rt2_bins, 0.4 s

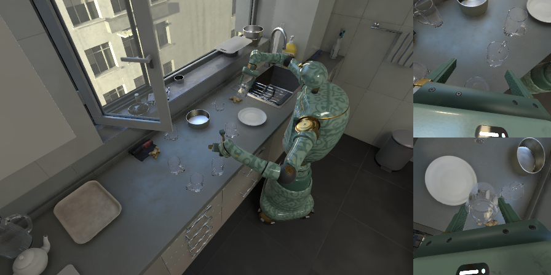R 504 -229 218, 16 47 -87, 90 28 32, 69. L 495 402 177, 39 -58 -72, -91 -38 -18, 110. Base. Camera 225 1237 1137, 27 -65 -71, -93 -36 -3

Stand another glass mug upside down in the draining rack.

0 126 51 114 96 143 113 118 118 169 115 136 162 145 0 128 128 128
